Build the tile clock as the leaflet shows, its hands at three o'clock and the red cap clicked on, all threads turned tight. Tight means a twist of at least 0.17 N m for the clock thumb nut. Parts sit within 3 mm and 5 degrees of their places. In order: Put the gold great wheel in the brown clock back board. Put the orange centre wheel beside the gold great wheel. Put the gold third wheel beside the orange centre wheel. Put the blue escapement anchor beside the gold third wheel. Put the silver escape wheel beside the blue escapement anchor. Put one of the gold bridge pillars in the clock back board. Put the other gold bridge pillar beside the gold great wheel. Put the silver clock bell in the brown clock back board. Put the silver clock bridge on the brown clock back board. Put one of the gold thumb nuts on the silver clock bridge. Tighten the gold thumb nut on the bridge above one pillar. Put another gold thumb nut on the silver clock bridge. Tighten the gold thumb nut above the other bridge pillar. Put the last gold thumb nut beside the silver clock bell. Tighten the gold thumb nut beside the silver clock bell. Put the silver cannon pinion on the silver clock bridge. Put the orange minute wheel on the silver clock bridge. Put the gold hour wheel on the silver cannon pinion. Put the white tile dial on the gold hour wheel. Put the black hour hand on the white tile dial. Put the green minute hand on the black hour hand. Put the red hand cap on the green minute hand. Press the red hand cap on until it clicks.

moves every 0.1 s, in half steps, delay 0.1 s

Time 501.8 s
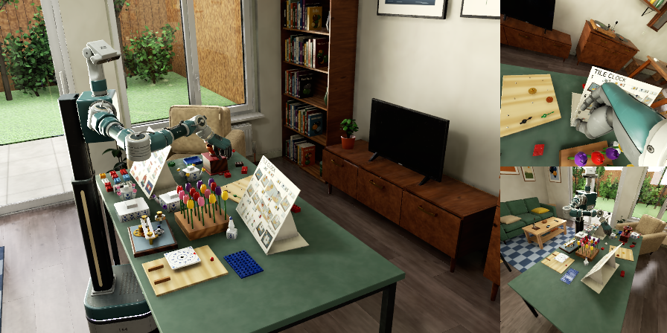C522 R464689742504598520600497494010t515529624i516565625m506543574r490540566l479539559e384646669

R576534573506534499500e566522597
R569552565504532498500e553528595
R560572557504528498500e539538591
R547590545504522498500e526542579
R533602533503516500500
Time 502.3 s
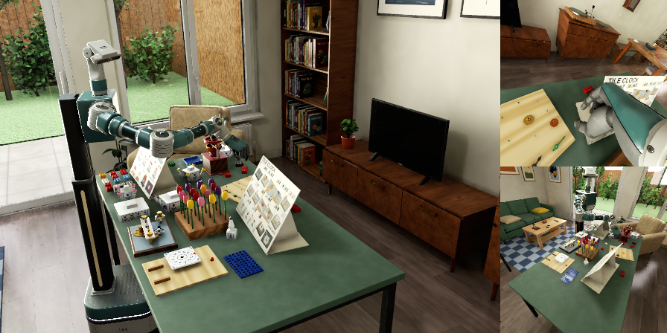C522 R484699760511597522594497465012t515528624i516566625m506543575r490540566l479539559e400653694

R519610518501510498500
R509612508501506498500
R500604503
R497588500e492534526
R496562499
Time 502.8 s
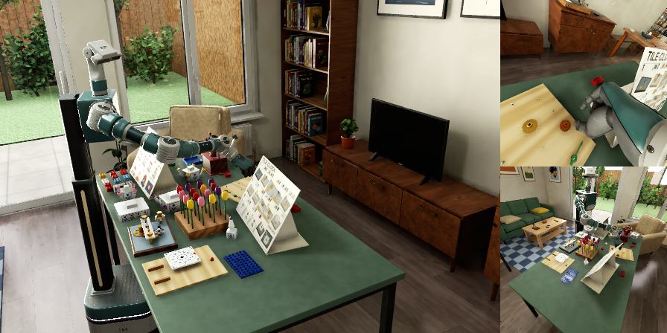C522 R490726765514596523590497457012t515528624i516566625m506543575r490540566l479539559e401666707

R496538499
R496518499
hold
hold
hold
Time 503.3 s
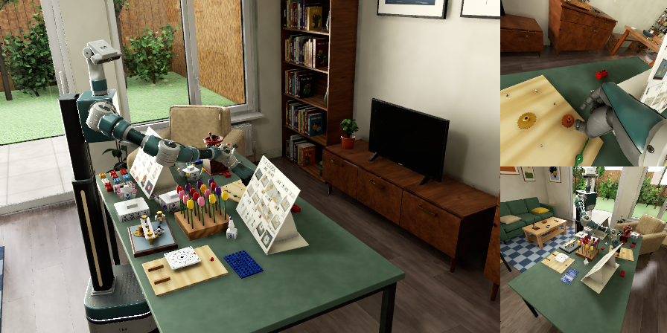C522 R490736765514596523590497457012t515528624i516566625m506543575r490540566l479539559e400669710

hold
hold
hold
R496496499
hold
R497498500
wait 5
R498506503
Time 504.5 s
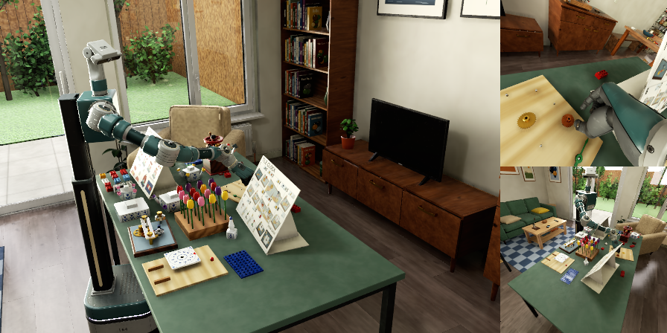C522 R490736765514596523590497457012t515528624i516566625m506543575r490540566l479539559e400669710

R498514506
R498530513
R500540517
R500542517
R502534514
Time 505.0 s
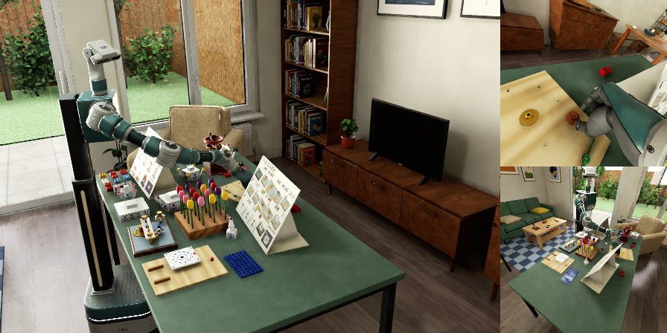C522 R490743767514596523590497457012t515528624i516566625m506543575r490540566l479539559e399672714

R501524508
R499514504
R499506502
hold
R497498500
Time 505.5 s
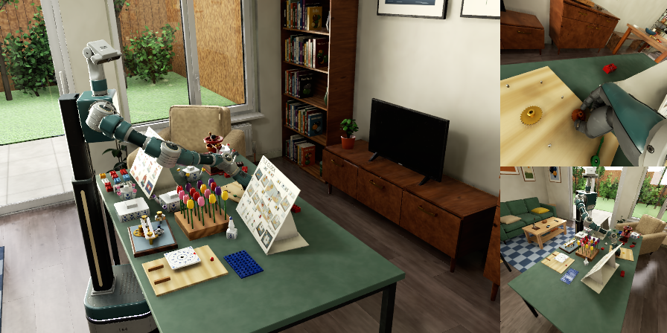C522 R491748769514596523590497457012t515528624i516566625m506543575r490540566l479539559e399675719

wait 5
R499498502
Rt500504500i500499500
Rt500506500i500497500
hold
Rt500505500i500496500
Rt500500499i500496501
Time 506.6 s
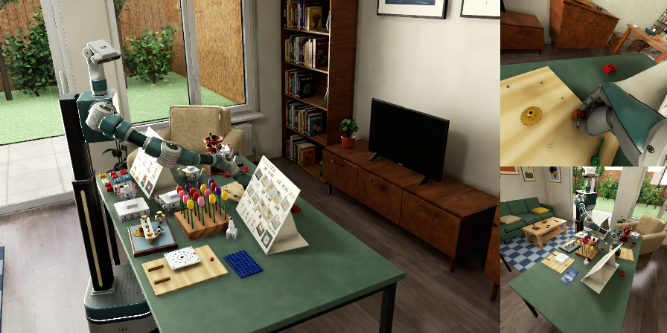C522 R491748769514596523590497457006t515532625i516563625m506543575r490540566l479539559e399675719

Rt500500499i500496500
Rt500499500i500495500
Ri501494500
Rt500499500i501495500
Ri501495500
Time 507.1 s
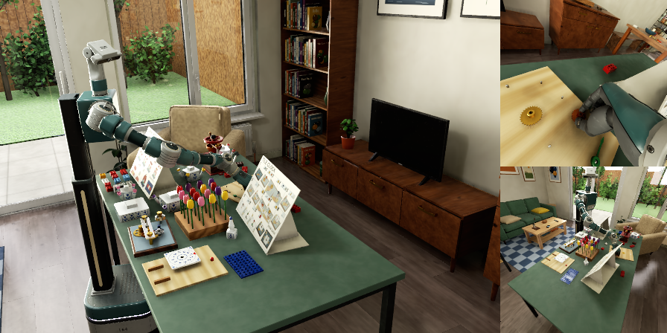C522 R491748769514596523590497457004t515532625i516557626m506543575r490540566l479539559e399675719

Rt500506498i500496498m500500499
Rt501508498i501494497m500500497r500500497l500500497
Ri501494497l501500497
Ri501494498m500500497r500500497
Rm500500497r500500497l501501498
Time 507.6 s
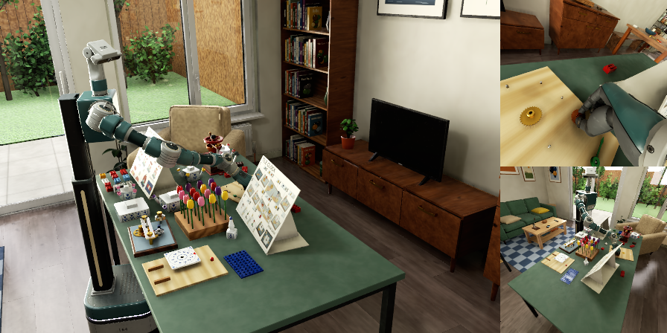C522 R491748769514596523590497457000t515534624i516554625m506544572r490540564l479539557e399675719

Rm500500497l500501498
Rm500500497r500501498
R499496502
R499488502m500500498r500501498l500501499
R499474502
R497450500e511476481
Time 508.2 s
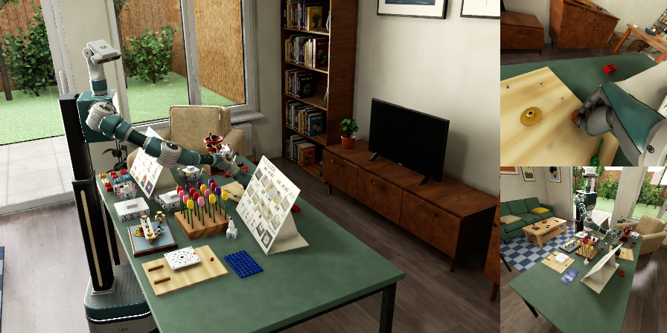C522 R491747769514596522590497457000t515534624i516554625m506544567r490541560l479540554e399675719

R496426502
R496404499
R494394498
R490388490499498502500e510452458
R480390484499494502500e505450447
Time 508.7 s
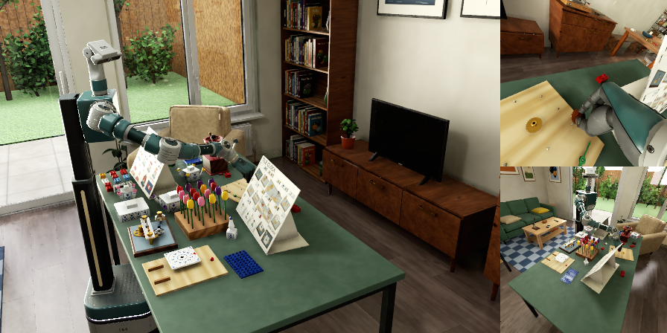C522 R491728768514596523590497457000t515534624i516554625m506544567r490541559l479541554e401667711

R467396470500492500500e495454433
R456406458500490500500e483460423
R444420444500488500500e471464412
R434436437500484500500
R424456430499482502500
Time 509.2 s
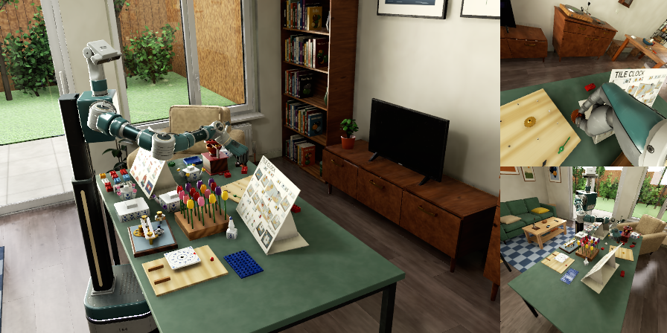C522 R482702759513596523593496464000t515534624i516554625m506544567r490541559l479541554e398655692

R420470425500482503500
R420484422502482501500
R418494421500480500500
R418498421500480500500
R418498421500480503500
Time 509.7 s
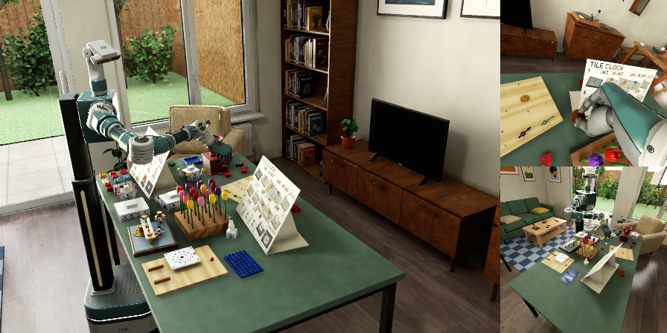C522 R462696740509596525598496479000t515534624i516554625m506544567r490541559l479541554e381650667

R418498421502482501500
R417498423500482500500
R417500423500480500500
R420498422500480500500
R420498422502482501500
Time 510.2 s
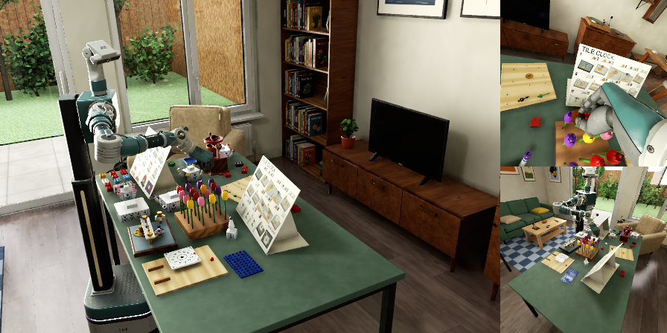C522 R440696719504596526600497496000t515534624i516554625m506544567r490541559l479541554e354639650

R418498421502482501500
R418498421500482500500e391444488
R420498422500482500500e397450497
R420498422500482500500
R421500421499482502500
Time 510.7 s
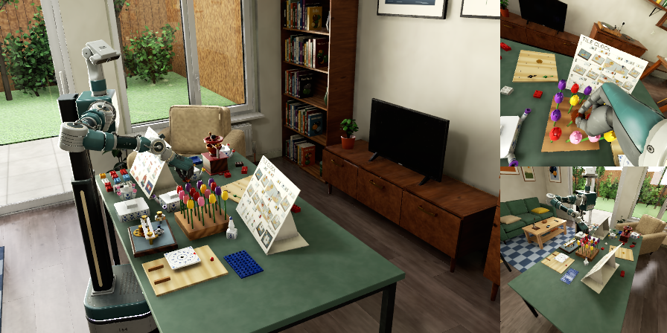C522 R419695698500596527599497513000t515534624i516554625m506544567r490541559l479541554e326625645

R419502420497480500500
R420504422499480502500e415508514
R420514425500480500500e419528514
R424528430500480500500
R429546434499482502500
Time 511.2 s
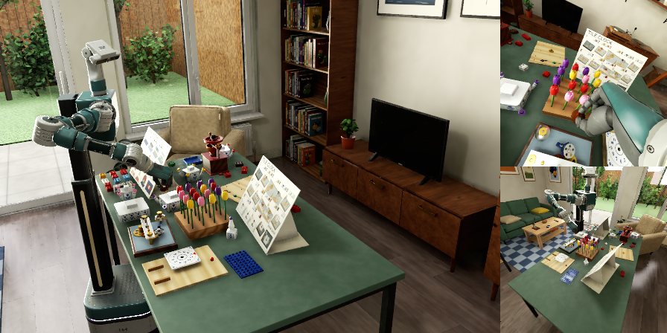C522 R398697678495596526596497529000t515534624i516554625m506544567r490541559l479541554e303621649

R439564441499484502500
R452584454499488502500
R465594466499490502500
R478592480
R488580489
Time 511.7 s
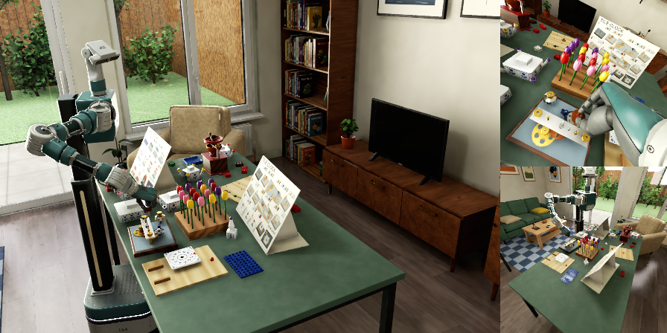C522 R384715663491596526591497540000t515534624i516554625m506544567r490541559l479541554e296631650

R494556498498498499500
R497534500
R499516502
R500504503
hold
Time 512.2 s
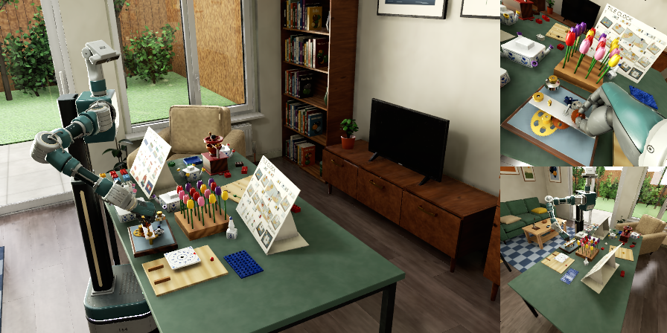C522 R382729662492596526591497542000t515534624i516554625m506544567r490541559l479541554e300637649

hold
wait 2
R503500502
hold
hold
R500498503
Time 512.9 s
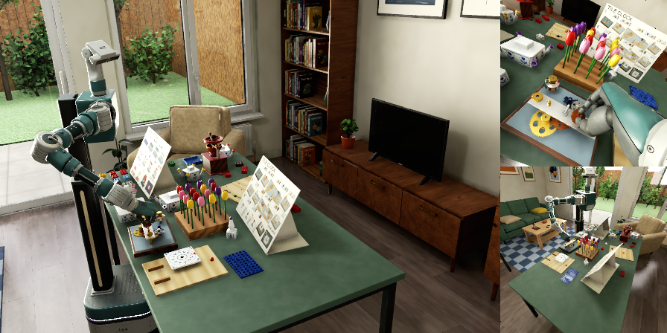C522 R383729662491596526591497542000t515534624i516554625m506544567r490541559l479541554e300637649

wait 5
R497502505
R497508508
R496512509t501507499i501495499
R497514508
R498512506
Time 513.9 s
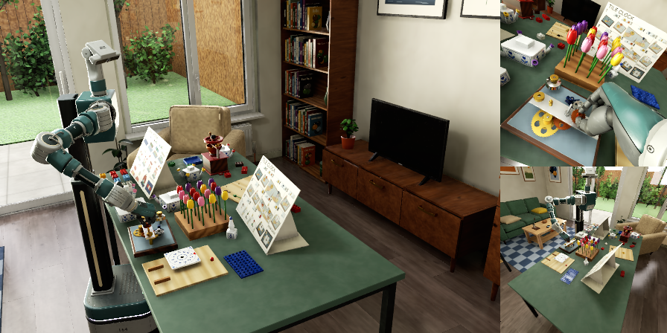C522 R382731663491596526591497542000t515534624i516555626m506544567r490541559l479541554e300637649

R499510504
hold
R499504502
hold
hold
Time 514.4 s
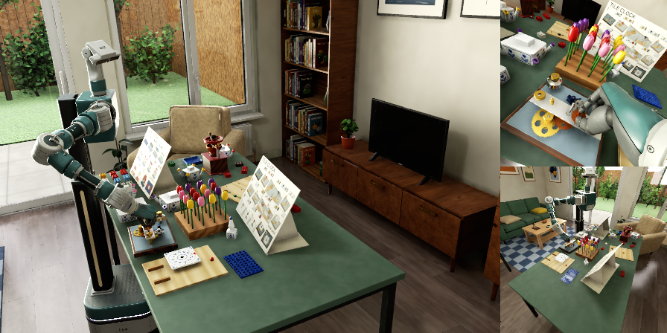C522 R382733663491596526591497542000t515535624i516555626m506544567r490541559l479541554e301638649

R499504502
R499508502
R499512502t500504499
R499510502
R499506502
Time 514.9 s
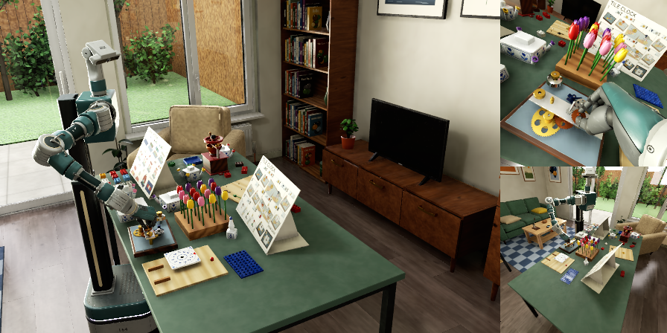C522 R382735663492596526591497542000t515535624i516556626m506544567r490541559l479541554e301639649

hold
hold
Ri500495498
Rt500501500i500498500
Rt500499500i500501500
Rt500498500
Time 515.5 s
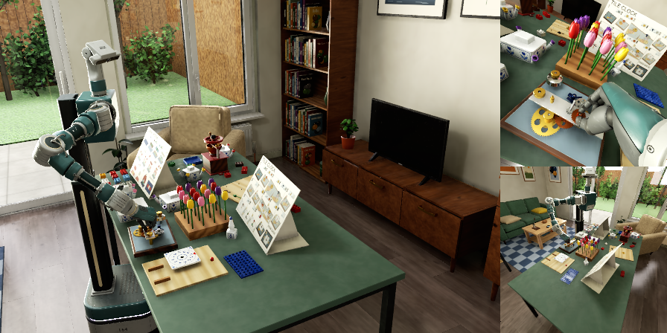C522 R382735663492596526591497542000t515535624i516556627m506544567r490541559l479541554e302640648

Rt500497500i500501499
Rt500497500i499505500
Rt500494500i499509499m500500501r500500501l500500501
Rt500493500i498515499m500500504r500499503
Rt500497500i499512498m500500502r500498503l500500502
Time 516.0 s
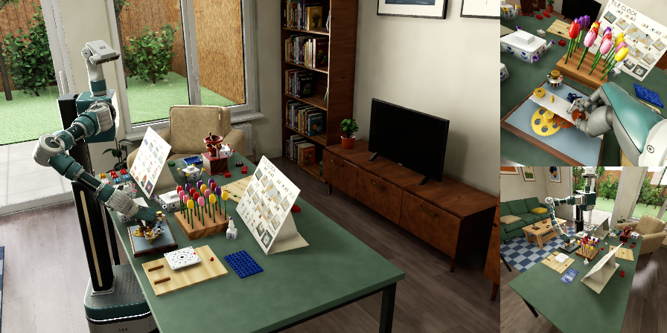C522 R382735663491596526591497542008t515530624i515561627m506544567r490541560l478541554e302640648

Rt501501500i500502499m500500502r500498503
Ri500496499m500500502r500500502l500500502
Rt500502500i500495500r500500502
Rm500500502r500501503l500498503
Rm500500502l501498503
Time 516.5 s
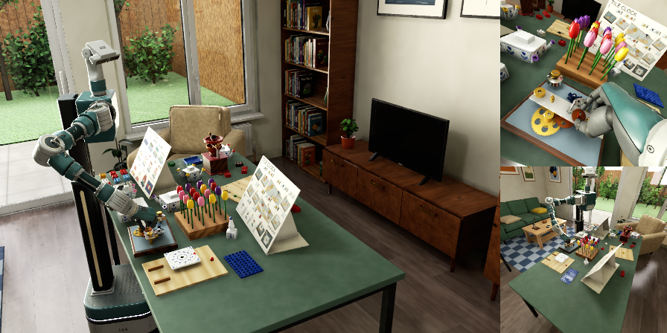C522 R382735663492596526591497542010t515529624i515565625m507543571r491540564l478541557e302640648

Rm500500502
R500498503m500500502
R500488503
R500472503
R502446504
R504424508500502500500
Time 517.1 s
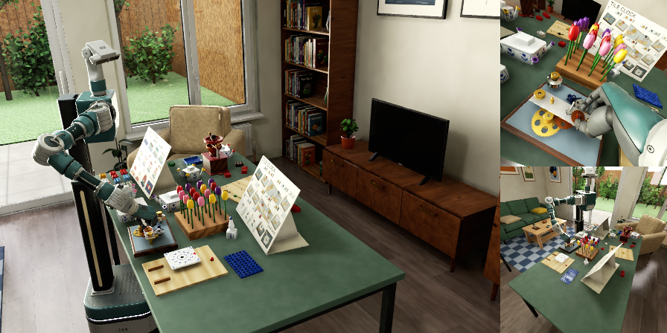C522 R382733663491596526591497542009t515530624i515564626m507543574r491540566l479539560e301638649

R510404514
R517394524500504500500t500498500i500501500
R531396539500506500500
R544404552500508500500i500501500
R556422566501510498500
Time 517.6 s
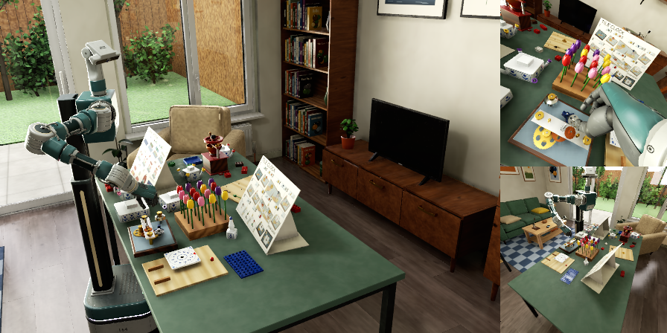C522 R385709668492596525592497539011t515528624i515565626m507543574r491540566l479539560e295627651

R564440576503512500500
R571460584502512501500
R575474589500512500500
R576488594500514500500
R575494596503516500500
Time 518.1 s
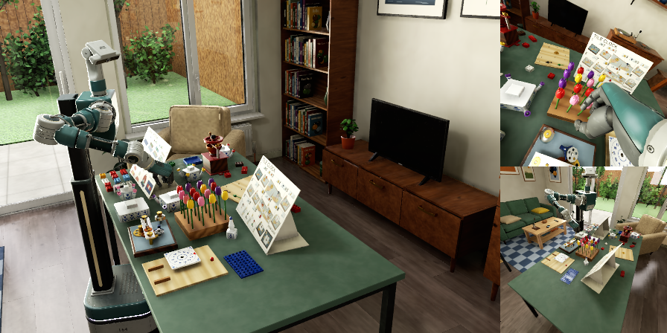C522 R402695686495597525595497530012t515528624i515565626m507543574r491540566l479539560e309618648

R575498596503516500500e594536487
R574500593501514498500
R575500591501514498500
R575500591500516500500
R575498591498516499500
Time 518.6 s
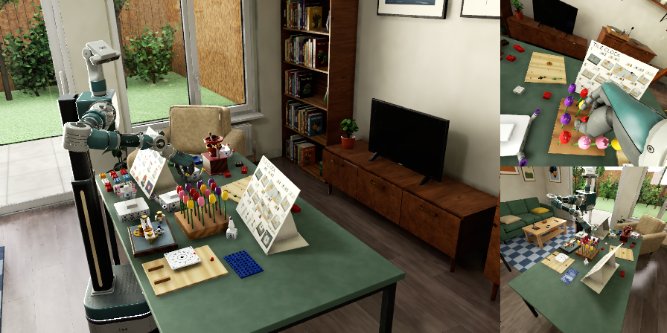C522 R422694710498596527598497518012t515528624i515565626m507543574r491540566l479539560e335628646

R574498590498516499500
R574500590500514500500e610562545
R574500590500514500500e609554557
R573500592498514499500e603548562
R571500591500514497500e598544573
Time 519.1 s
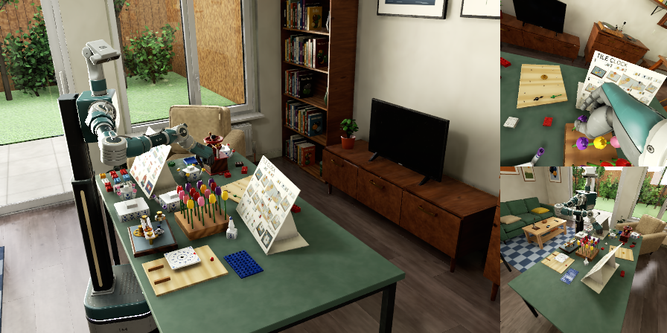C522 R443694733501596527600498504012t515528624i515565626m507543574r491540566l479539560e364645655

R571500591500514497500e592540581
R574500590500516500500e588532588
R574502590500516500500e581526593
R574502590498514499500e574520600
R572510589498514499500e563520602
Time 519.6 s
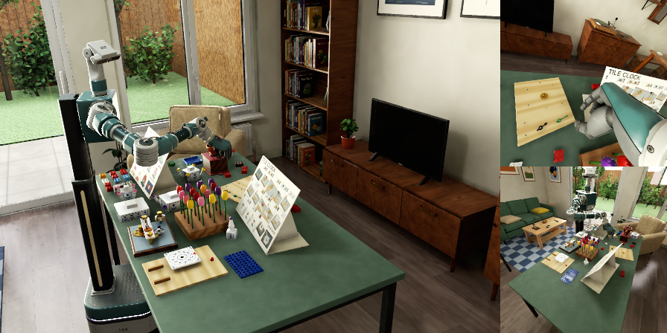C522 R463694756504596526600498491012t515528624i515565626m507543574r491540566l479539560e389655677

R569522587500514497500e555516604
R567538583500514497500
R563552578500512497500
R555572568500510500500
R544590555500510500500
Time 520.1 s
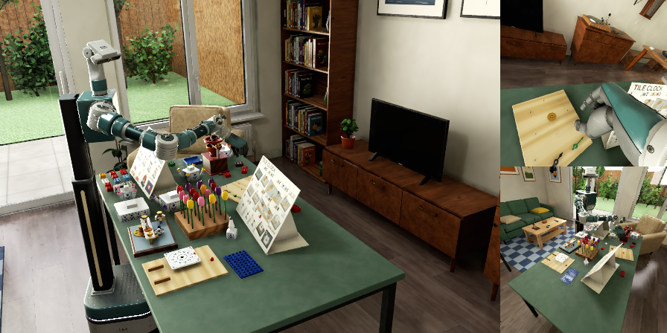C522 R482701778508597525598497479012t515528624i515565626m507543574r491540566l479539560e402659705

R532602542
R521608529500504497500e495536570
R511604515500504497500
R505590506
R499566502
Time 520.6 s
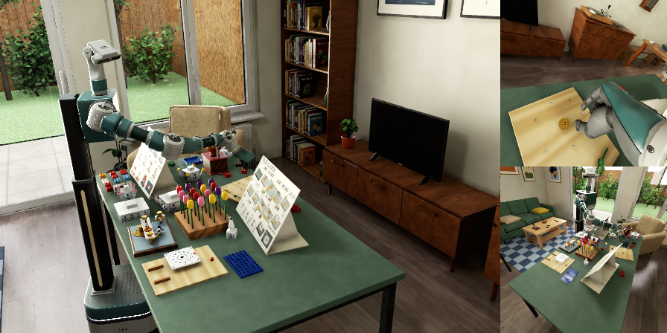C522 R491726788509597524596497474012t515528624i515565626m507543574r491540566l479539560e403668725

R497540500
R497516500
hold
R497500500
hold
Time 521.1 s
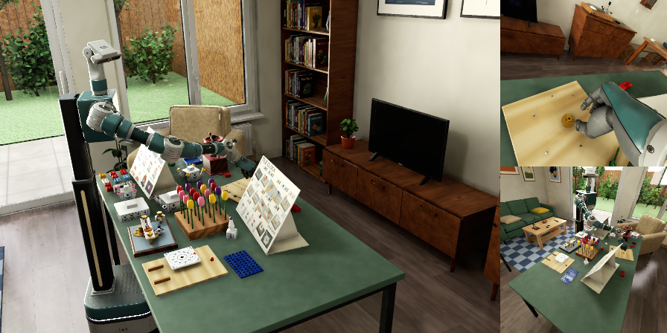C522 R491736789510597524596497473012t515528624i515565626m507543574r491540566l479539560e401672729

hold
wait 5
R496498499
hold
hold
hold
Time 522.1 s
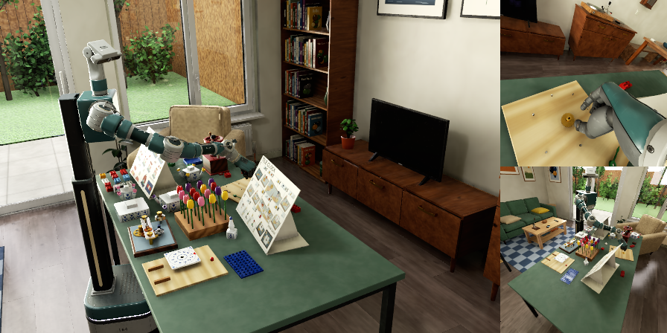C522 R491736788510597524596497473012t515528624i515565626m507543574r491540566l479539560e401672729

R497504505
R495514507
R496528512
R499536516
R500536517
R500532514
